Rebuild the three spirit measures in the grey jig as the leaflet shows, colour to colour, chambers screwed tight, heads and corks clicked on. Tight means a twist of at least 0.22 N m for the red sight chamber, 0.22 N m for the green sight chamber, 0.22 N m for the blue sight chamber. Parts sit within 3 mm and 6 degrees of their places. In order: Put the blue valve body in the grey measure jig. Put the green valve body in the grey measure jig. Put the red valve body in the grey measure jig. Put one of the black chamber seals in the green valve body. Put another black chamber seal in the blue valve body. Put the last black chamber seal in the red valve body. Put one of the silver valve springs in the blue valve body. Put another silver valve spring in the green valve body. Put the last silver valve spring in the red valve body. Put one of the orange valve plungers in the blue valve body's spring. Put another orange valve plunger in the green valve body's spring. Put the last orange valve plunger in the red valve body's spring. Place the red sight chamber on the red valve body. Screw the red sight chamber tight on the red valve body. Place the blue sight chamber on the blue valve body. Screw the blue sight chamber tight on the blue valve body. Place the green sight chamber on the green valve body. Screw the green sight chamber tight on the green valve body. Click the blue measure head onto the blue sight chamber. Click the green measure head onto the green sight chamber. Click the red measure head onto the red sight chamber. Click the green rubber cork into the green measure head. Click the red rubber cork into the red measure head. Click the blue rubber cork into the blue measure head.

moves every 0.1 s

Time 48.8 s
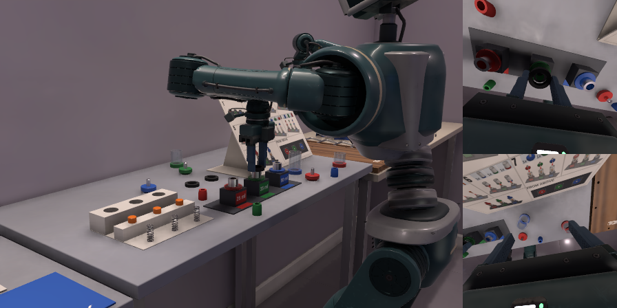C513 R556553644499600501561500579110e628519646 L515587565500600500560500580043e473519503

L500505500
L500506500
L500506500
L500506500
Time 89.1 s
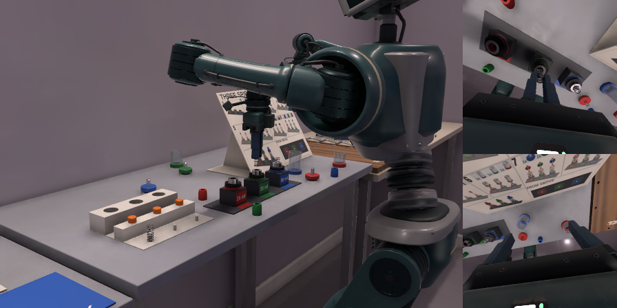C513 R556553644499600501561500579110e628519646 L514578565500600500538500593014e474512503

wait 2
L500501500
L501504500
L501506500
L501506500
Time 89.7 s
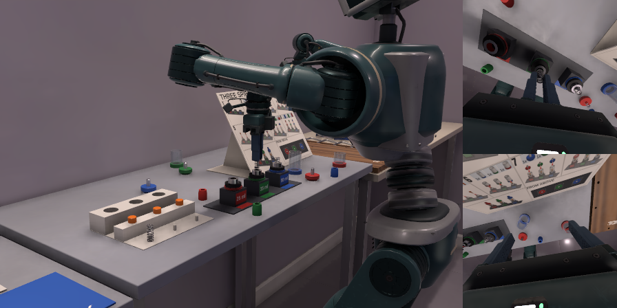C513 R556553644499600501561500579110e628519646 L515580565500600500538500593014e474512503

L500506500
L500506500
L500506500
L500506500
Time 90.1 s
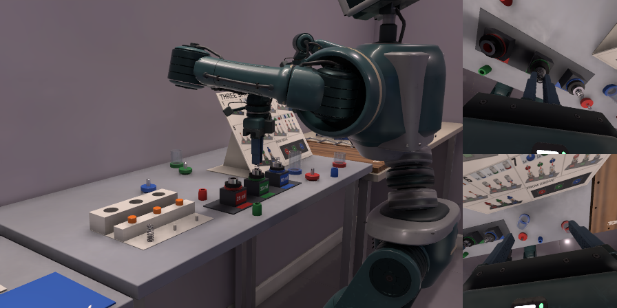C513 R556553644499600501561500579110e628519646 L515582565500600500538500593014e474514504

L500506500
L500505500
L500505500
L500506500
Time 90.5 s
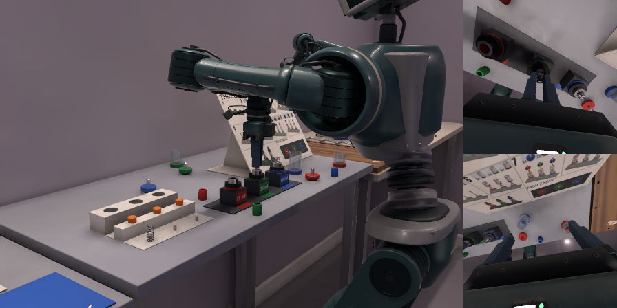C513 R556553644499600501561500579110e628519646 L515585565500600500538500592014e474515504

L500506500
L500504500
hold
L500501500
hold
L500501500500500500514
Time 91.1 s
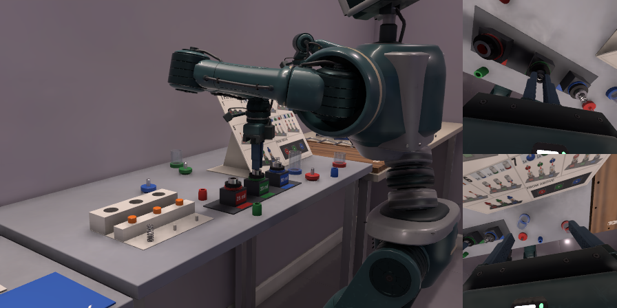C513 R556553644499600501561500579110e628519646 L515586565500600500538500593014e474516504

L500501500500500500513
hold
hold
hold
hold
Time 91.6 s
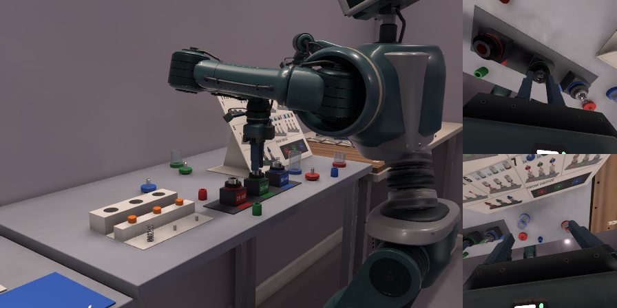C513 R556553644499600501561500579110e628519646 L515586565500600500538500593027e474516504

L500497500
L500493500
L500489500
L498486497500500500504
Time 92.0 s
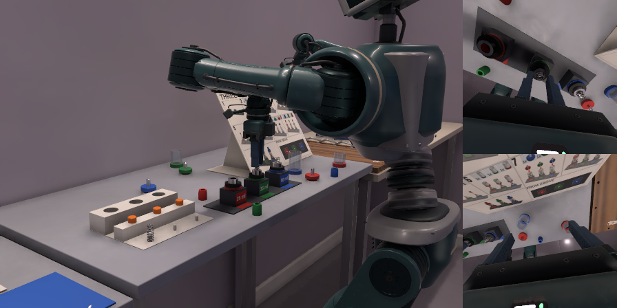C513 R556553644499600501561500579110e628519646 L515583565500600500538500593027e474515504

L489485485
L479486472
L471492461e490495450
L468498457e492500444
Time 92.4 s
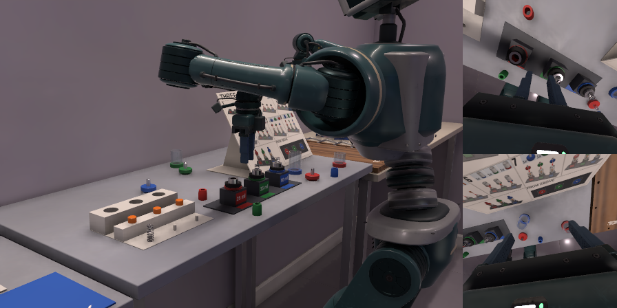C513 R556553644499600501561500579110e628519646 L505578553500600500538500593031e471512490

L467503455e496504442
L468505455e500505440
L468505455
L468505456
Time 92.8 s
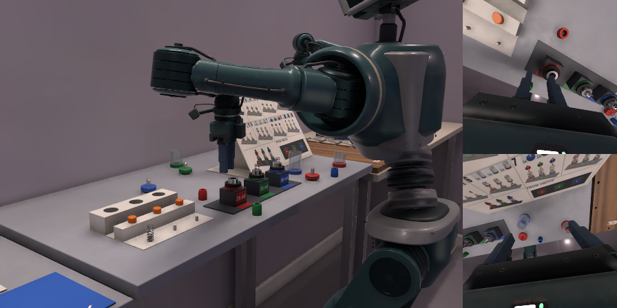C513 R556553644499600501561500579110e628519646 L492580534500600500538500593031e471514465

L467506456
L468506456
L467506455500499500500
L467505456
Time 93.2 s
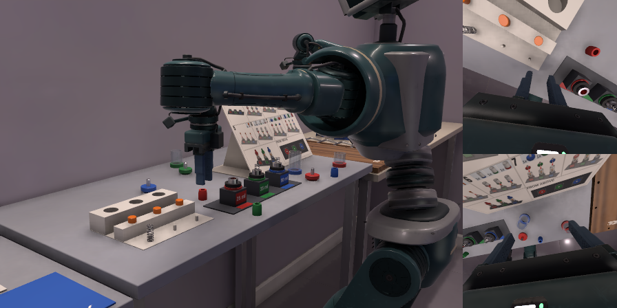C513 R556553644499600501561500579110e628519646 L478583515500600501537499593031e478519443

L466506455
L468506456
L468506456
L469507458
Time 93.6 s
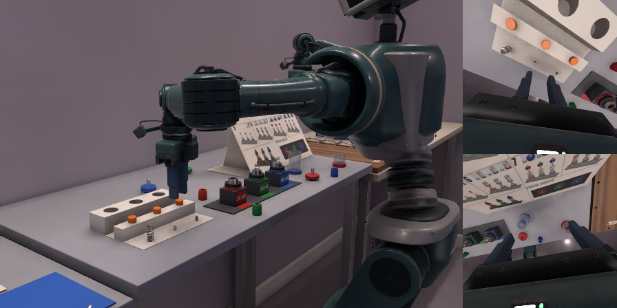C513 R556553644499600501561500579110e628519646 L465585497500600500537500593031e488523427

L471508461
L475509466
L480510473
L485510480
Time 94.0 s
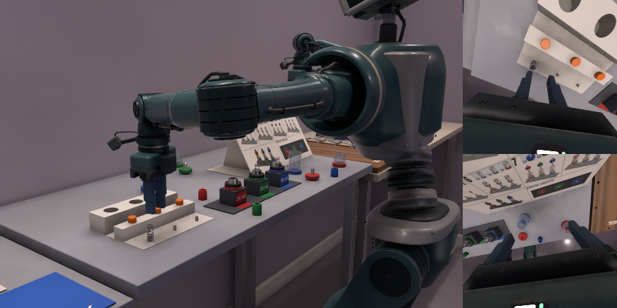C513 R556553644499600501561500579110e628519646 L455589483500600500537500593031e495525421

L490509487
L495508493
L498505498
L499503500
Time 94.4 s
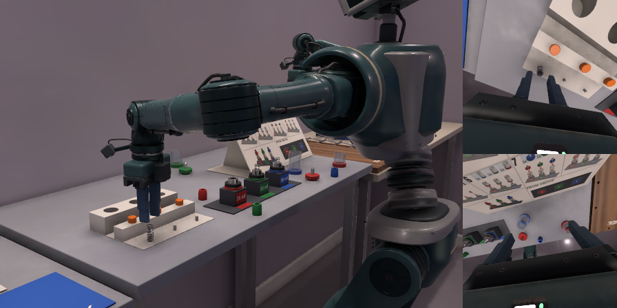C513 R556553644499600501561500579110e628519646 L453592481500600500537500593031e496525420

L500501500
hold
hold
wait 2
L500508500
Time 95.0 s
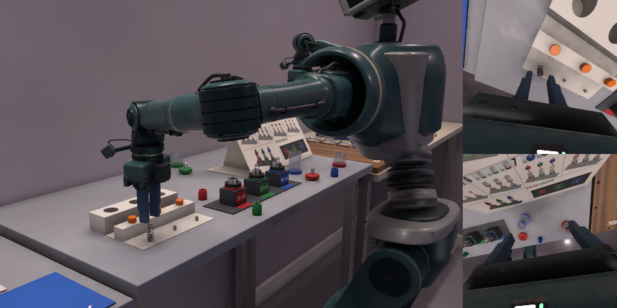C513 R556553644499600501561500579110e628519646 L453592481500600500537500593031e496525420

L500515500
L500517500
L500512500
hold
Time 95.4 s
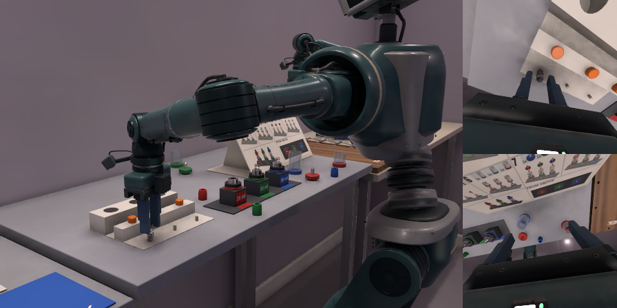C513 R556553644499600501561500579110e628519646 L454598481500600500537500593031e495526421

L500502500
hold
L500500500500500500469
hold
hold
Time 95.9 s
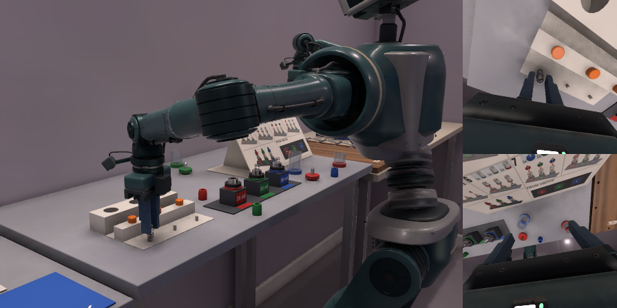C513 R556553644499600501561500579110e628519646 L454598481500600500537500593018e495526421

hold
hold
hold
hold
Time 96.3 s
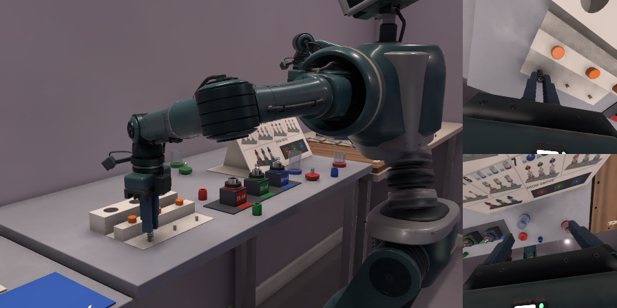C513 R556553644499600501561500579110e628519646 L454598481500600500537500593014e495526421

hold
L500496500
L500492500
L500488500
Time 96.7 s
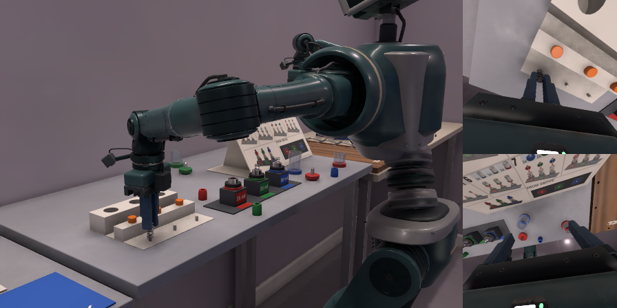C513 R556553644499600501561500579110e628519646 L454596481500600500537500593014e495526420

L502484502
L510479514
L520475528
L527477539
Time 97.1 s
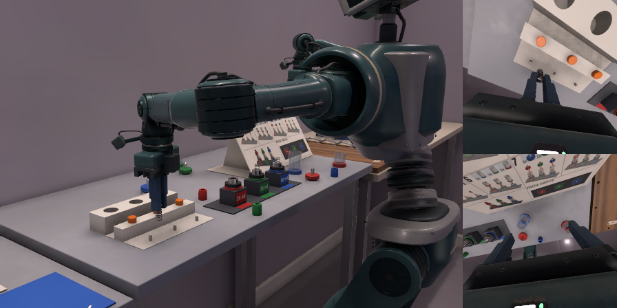C513 R556553644499600501561500579110e628519646 L459587488499600500537500593014e494525421

Re500500499 L531483544e479491521
L533487546e477487527
L534488547
L533489546
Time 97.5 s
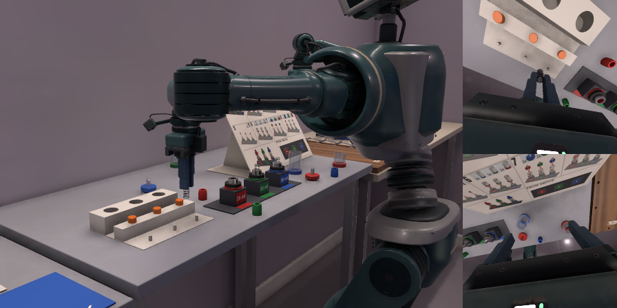C513 R556553644499600501561500579110e628520646 L473581508499600500537500593014e485521432

L534489546
L533489546
L534490546
L532491545e483485553
